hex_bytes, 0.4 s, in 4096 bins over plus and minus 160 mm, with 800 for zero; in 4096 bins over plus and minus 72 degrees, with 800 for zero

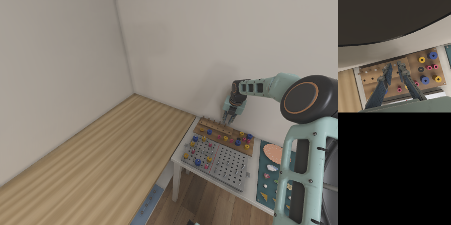R 358 571 570, 13 97 23, 86 0 -50, 20. Base. Camera 646, 0 66 75, 100 0 0

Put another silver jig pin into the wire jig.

7D8807882803804802DBB800800800
